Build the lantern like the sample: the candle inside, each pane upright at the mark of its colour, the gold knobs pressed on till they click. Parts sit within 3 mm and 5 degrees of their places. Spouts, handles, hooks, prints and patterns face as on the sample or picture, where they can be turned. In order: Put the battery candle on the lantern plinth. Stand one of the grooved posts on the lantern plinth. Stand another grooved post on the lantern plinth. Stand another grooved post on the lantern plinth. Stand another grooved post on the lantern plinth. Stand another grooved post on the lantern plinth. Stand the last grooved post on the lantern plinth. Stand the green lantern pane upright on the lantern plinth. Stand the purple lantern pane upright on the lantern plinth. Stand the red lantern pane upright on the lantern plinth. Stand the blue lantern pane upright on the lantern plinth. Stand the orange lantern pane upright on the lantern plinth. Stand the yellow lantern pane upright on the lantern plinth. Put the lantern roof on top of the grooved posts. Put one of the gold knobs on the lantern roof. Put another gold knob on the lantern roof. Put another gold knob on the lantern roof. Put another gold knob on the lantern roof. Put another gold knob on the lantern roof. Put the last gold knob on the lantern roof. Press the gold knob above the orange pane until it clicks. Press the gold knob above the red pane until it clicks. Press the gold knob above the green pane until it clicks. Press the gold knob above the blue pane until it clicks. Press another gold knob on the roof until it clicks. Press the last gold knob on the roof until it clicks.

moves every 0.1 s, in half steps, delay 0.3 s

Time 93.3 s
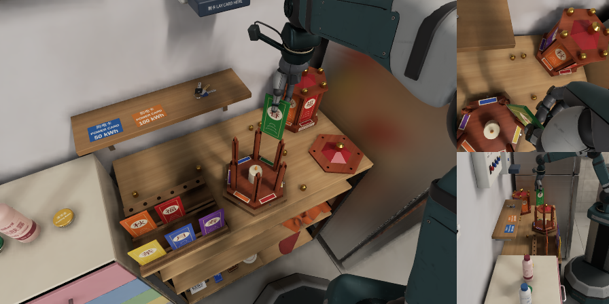C553 R528608361472580446537560571000t520560615i523570598m505572604e558532283

R500512500
R500512500
R500512500
R500508500
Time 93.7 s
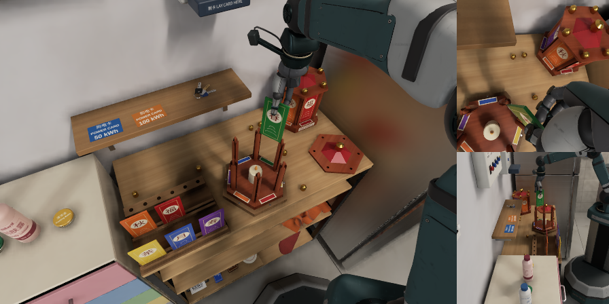C553 R528610361472580447537560571000t520560615i523570598m505572604e558532283

R500504500
hold
hold
R500524500
